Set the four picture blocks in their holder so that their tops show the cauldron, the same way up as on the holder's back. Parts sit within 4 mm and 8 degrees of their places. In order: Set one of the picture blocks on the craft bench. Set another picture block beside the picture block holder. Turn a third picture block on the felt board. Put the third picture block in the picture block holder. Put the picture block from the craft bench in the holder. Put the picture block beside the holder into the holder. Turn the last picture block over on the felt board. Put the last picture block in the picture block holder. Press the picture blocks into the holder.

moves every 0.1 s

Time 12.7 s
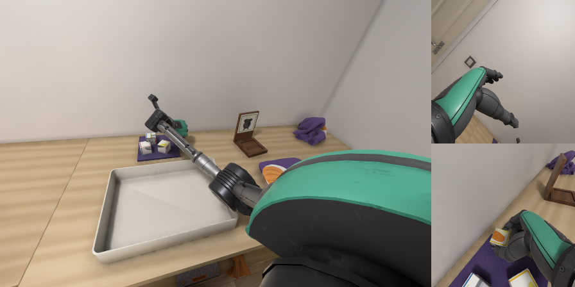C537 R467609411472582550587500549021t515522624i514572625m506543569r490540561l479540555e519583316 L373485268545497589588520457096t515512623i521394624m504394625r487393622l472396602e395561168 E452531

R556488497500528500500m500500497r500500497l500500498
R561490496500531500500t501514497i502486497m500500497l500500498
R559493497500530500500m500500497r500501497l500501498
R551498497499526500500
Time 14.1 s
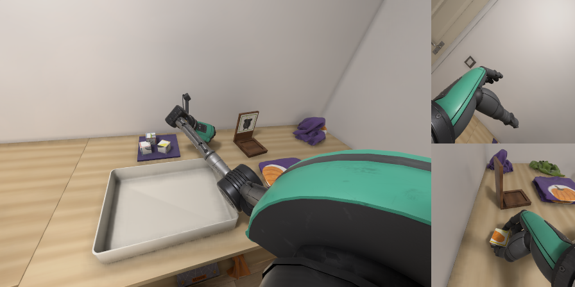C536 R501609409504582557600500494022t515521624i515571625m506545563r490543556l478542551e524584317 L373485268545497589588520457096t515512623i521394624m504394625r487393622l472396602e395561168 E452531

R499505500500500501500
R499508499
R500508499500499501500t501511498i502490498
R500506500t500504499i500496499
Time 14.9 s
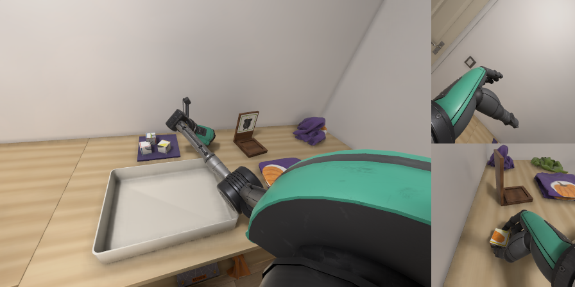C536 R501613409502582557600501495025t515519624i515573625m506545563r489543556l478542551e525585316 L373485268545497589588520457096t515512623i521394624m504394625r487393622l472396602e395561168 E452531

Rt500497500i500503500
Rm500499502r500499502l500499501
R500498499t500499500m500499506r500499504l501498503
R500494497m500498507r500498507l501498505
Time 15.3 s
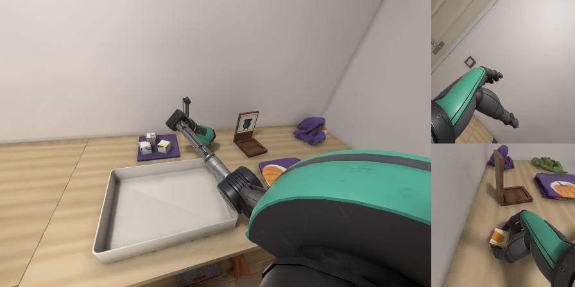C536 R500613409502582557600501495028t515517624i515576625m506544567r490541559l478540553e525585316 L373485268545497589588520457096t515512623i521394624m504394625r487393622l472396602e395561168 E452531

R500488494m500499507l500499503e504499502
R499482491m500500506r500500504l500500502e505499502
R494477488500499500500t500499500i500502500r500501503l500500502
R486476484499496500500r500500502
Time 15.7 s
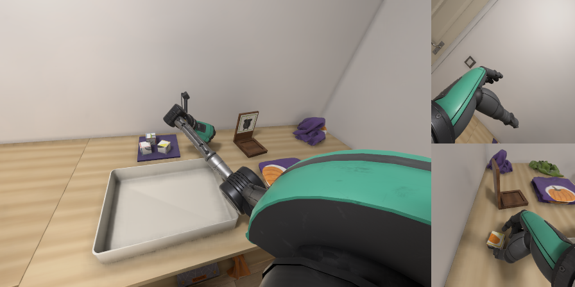C536 R499605405501582557600501496029t514517624i515577625m506543574r490541564l478540557e526585316 L372485268545497589588520457096t515512623i521394624m504394625r487393622l472396602e395561168 E452531

R475477480500493499500r500500502
R463481478500491499500l501500502
R452486476500488500500r500500501
R442491475500485500500
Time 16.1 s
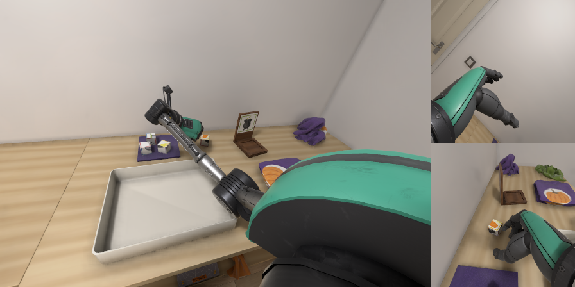C536 R482598396493582557599501510030t514516624i515578625m506544574r490541566l479539559e522586315 L372485268545497589588520457096t515512623i521394624m504394625r487393622l472396602e395561168 E452531

R437495474500483499500l500500501e477499493
R434495474501483500500e475496493
R437498475500483500500
R443501477500485500500
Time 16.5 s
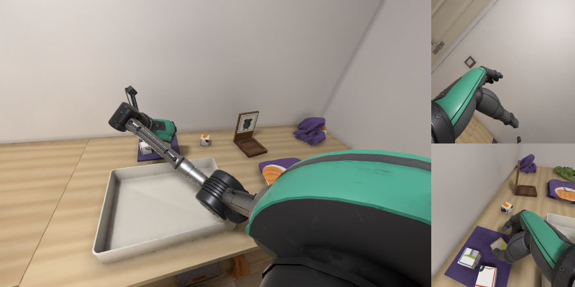C536 R456597386481582554594500533030t514516624i515578625m506544574r490541566l478539559e511585311 L372485268545497589588520457096t515512623i521394624m504394625r487393622l472396602e395561168 E452531

R452505480500487500500
R463508485500490500500
R475509490500493500500
R488510495500496501500
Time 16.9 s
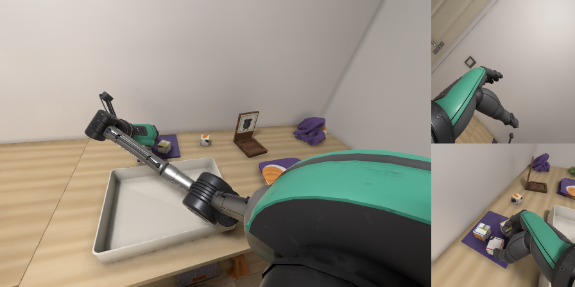C536 R442600381475582551590499544030t514516624i515578625m506544574r490541566l478539559e504584308 L372485268545497589588520457096t515512623i521394624m504394625r487393622l472396602e395561168 E452531

R496508498
R500504500
hold
hold
R500503502
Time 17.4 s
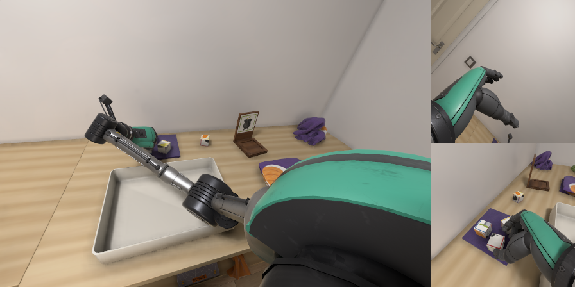C536 R441602380474582551589500545030t514516624i515578625m506544574r490541566l478539559e504584307 L372485268545497589588520457096t515512623i521394624m504394625r487393622l472396602e395561168 E452531

R499508503
R499514504
R499516504t500503500i500497500
R499514503t500505500i500495500
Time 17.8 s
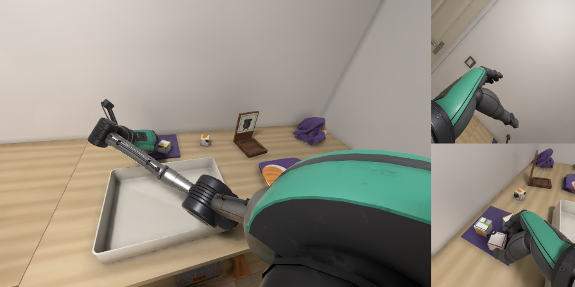C536 R441606382474582551589500545030t514516624i515578625m506544574r490541566l478539559e504585307 L372485268545497589588520457096t515512623i521394624m504394625r487393622l472396602e395561168 E452531

R500510501i500495500
R500505500t500504500i500495500
Rt500504500i500495500
hold
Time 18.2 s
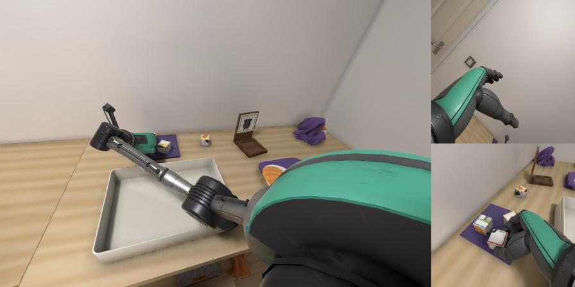C536 R441609382474582551589500545022t515521625i515573626m506544574r490541566l478539559e504585306 L372485268545497589588520457096t515512623i521394624m504394625r487393622l472396602e395561168 E452531

Rt501512497i501487497m500500498r500500498l501500498
Rt502520495i503479494m500500497r500500497
R500498500i503480495m500500497l501500497
R500494500i503482496m500500497r500500497
R501488500t501517496i502483496m500500497r500500497l501500498
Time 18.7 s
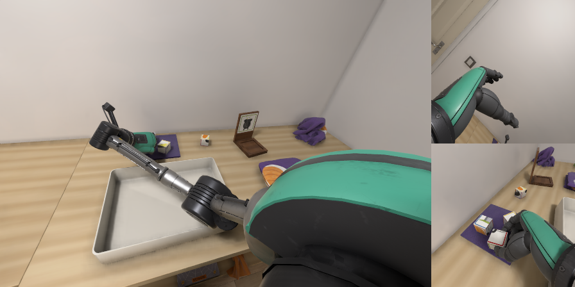C536 R440609382474582551589500545021t515522624i516571625m506544570r490540563l479539557e504585306 L372485268545497589588520457096t515512623i521394624m504394625r487393622l472396602e395561168 E452531

R501482500t501516497i501484496m500500497l501500498e501496506
R501476500t501515497i501485496m500500497r500500497l500500498e501494507
R502471500500499499500i502485497m500500497l500500498
R508471501497497498500t501514497i502486497m500500497r500501497l500500498
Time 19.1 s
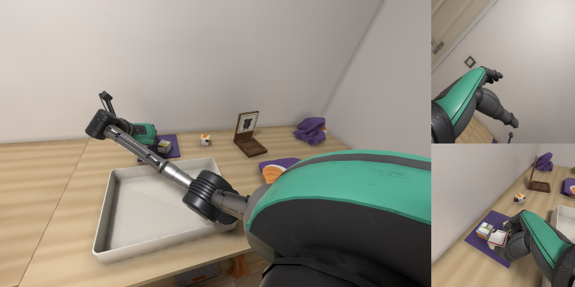C537 R441600382474582551589500546021t515522624i515571625m506544566r490540559l479540554e504583308 L373485268545497589588520457096t515512623i521394624m504394625r487393622l472396602e395561168 E452531

R518475504493495496500m500500497l500501498
R530484507488491493500m500501498r500501498
R542492511484487489500m500501498r500501498l500501499
R553500513481484485500l500501499
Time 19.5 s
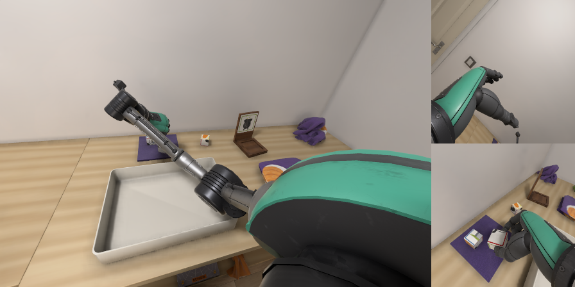C536 R452593384477591535583500556021t515522624i515571625m506545563r490541557l478541552e510582314 L372485268545497589588520457096t515512623i521394624m504394625r487393622l472396602e395561168 E452531

R560505515479482482500
R563508515478481479500i502487497r499502499l500501499e540492520
R563509515479481478500e535492516
R563510514481481476500e525498507
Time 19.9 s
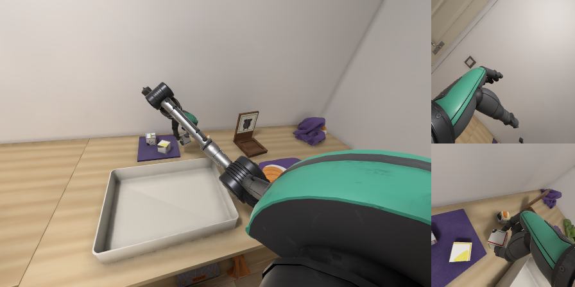C536 R481597389502600499563500578021t515522624i515571625m506545563r490543556l478542551e525580321 L372485268545497589588520457096t515512623i521394624m504394625r487393622l472396602e395561168 E452531

R562511513482480475500e524500504
R562510513484480473500
R562511513486480472500
R557514511488480471500
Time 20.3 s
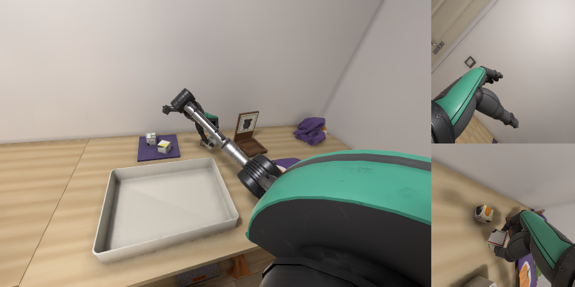C536 R508601393540590483539500592021t515522624i515571625m506545563r489543556l478542551e537579323 L372485268545497589588520457096t515512623i521394624m504394625r487393622l472396602e395561168 E452531

R550517509490480470500
R538518506493481471500
R527518503495483475500
R515516501497486480500
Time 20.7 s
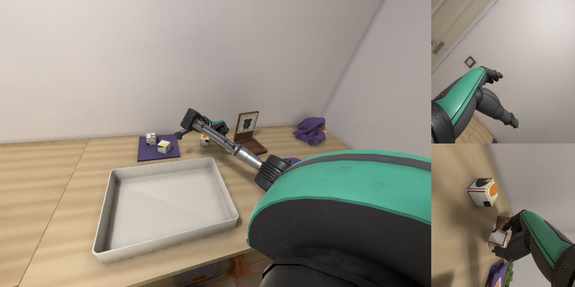C536 R523607396574566490514500599021t515522624i515571625m506545563r489543556l478542551e549577323 L372485268545497589588520457096t515512623i521394624m504394625r487393622l472396602e395561168 E452531

R507512500498490485500
R501508500499494491500
hold
hold
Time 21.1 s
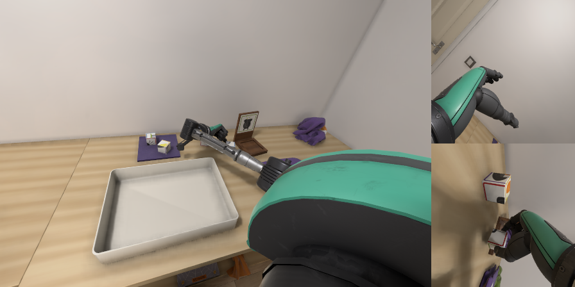C536 R524610396581558495506500600021t515522624i515571625m506545563r489543556l478542551e550578322 L372485268545497589588520457096t515512623i521394624m504394625r487393622l472396602e395561168 E452531

hold
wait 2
R499502501500500499500
R498505502
R498508503501500498500
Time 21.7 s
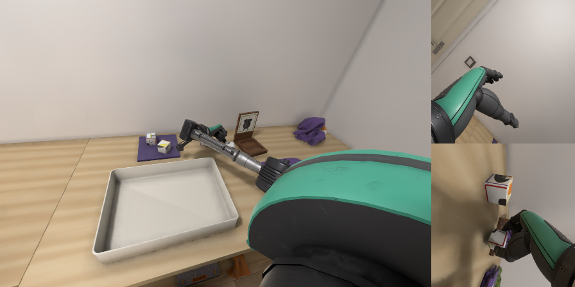C536 R524611397582557495506500600021t515522624i515571625m506545563r489543556l478542551e549578322 L372485268545497589588520457096t515512623i521394624m504394625r487393622l472396602e395561168 E452531

R499509502t501510498i501490498
R499507501t500503500i500497500
R500504501t500499500i500501500
R500501500t500499500i500501500
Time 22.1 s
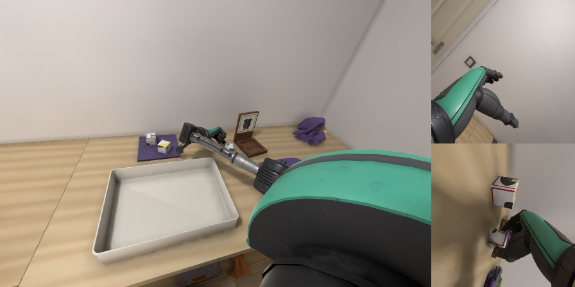C536 R524614397583556495506499600024t514520624i515573626m506545563r489543556l478542551e548579322 L372485268545497589588520457096t515512623i521394624m504394625r487393622l472396602e395561168 E452531

Rt500498500i500502500
R500500500t500498500i500502500
Rt500497500i500503500
Rm500499503r500499502l500499501
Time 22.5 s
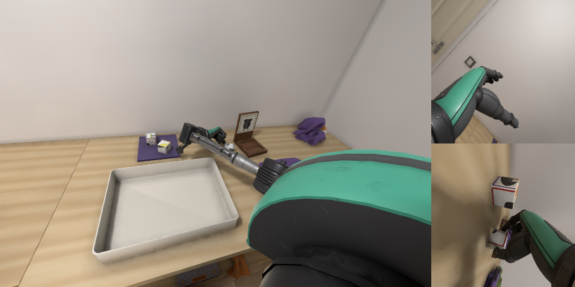C536 R524614397583556495506499600028t514518624i515576626m506545563r489543556l478542551e548579322 L372485268545497589588520457096t515512623i521394624m504394625r487393622l472396602e395561168 E452531

Rm500499507r501496504l501497503
R499497500t501500500m500499508r500499505l500499504
R497493500m500500506r500499503l501499503
R492487499500499500500m500500505r500501505l501499506
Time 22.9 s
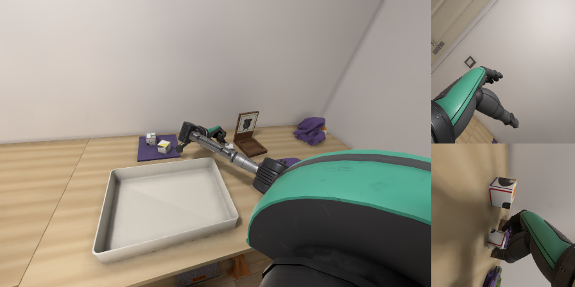C536 R523612397583556495506499600028t515517624i515577626m506543571r490541561l478540555e547579322 L372485268545497589588520457096t515512623i521394624m504394625r487393622l472396602e395561168 E452531

R487482499500497500500t500499500i500501500
R478478496500492502500t500497500i500503500
R469478493499486504500r500500502
R458480489499477506500m500500501r500499501
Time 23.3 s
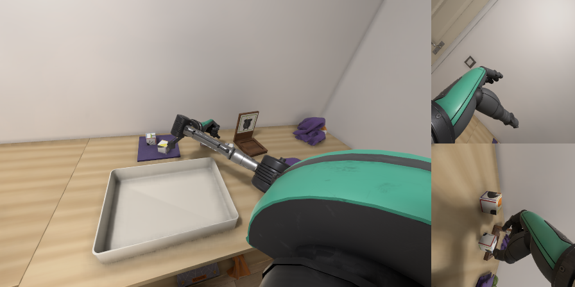C536 R514605396581558504496500600031t515515624i515579626m506543574r490541565l479539559e547578323 L372485268545497589588520457096t515512623i521394624m504394625r487393622l472396602e395561168 E452531

R449485486498470508500r500499501
R442489483497464509500r500499501e513499499
R439492481495460510500e514497499
R437494481493458510500e512496500
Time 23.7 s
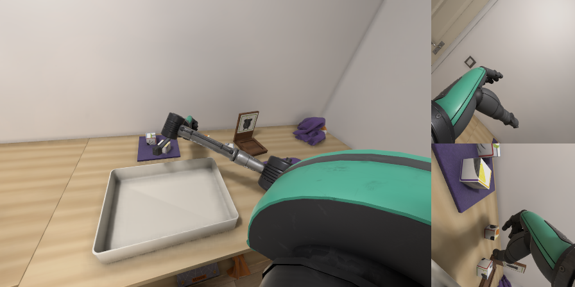C536 R488600391560569540444500583032t515514624i515579626m506543574r490540566l479539559e551577322 L372485268545497589588520457096t515512623i521394624m504394625r487393622l472396602e395561168 E452531

R438494482492457509500
R442497484492460507500
R448500487492464506500
R457505490492471505500
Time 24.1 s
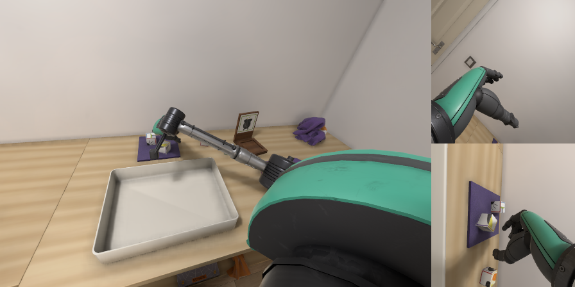C536 R464599386527579556410501543032t515514624i515579626m506543574r490540566l479539559e552576323 L372485268545497589588520457096t515512623i521394624m504394625r487393622l472396602e395561168 E452531

R468508493494478504500
R481510496496487502500
R492510499498494501500
R498507500499498501500
